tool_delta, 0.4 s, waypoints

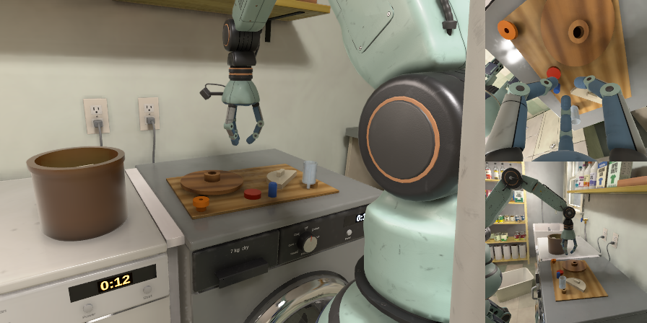R -2 173 795, 2 100 2, 54 -3 84, 31, tips 0 -23 146, 20 12 147, -20 11 146. Base. Camera 328, 1 28 96, 100 -2 0

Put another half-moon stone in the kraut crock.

R444631586503501488501t500501500i500499500m500500500
